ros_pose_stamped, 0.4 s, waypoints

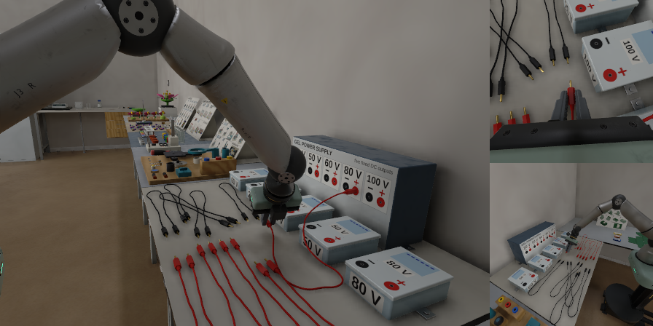R 682 26 47, 26 52 -82, 92 -39 4, 13. Base. Camera 236 -508 375, 55 80 -25, 83 -56 3
pose: {position: {x: 0.6818, y: 0.0258, z: 0.0466}, orientation: {x: -0.792, y: -0.529, z: -0.263, w: 0.151}}
gripper: {position: 0.0126}
base: {forward: 0.0000, left: 0.0000, turn_left: 0.000}

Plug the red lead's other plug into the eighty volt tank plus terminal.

pose: {position: {x: 0.6625, y: -0.0463, z: 0.0914}, orientation: {x: -0.752, y: -0.643, z: -0.142, w: 0.007}}
gripper: {position: 0.0000}
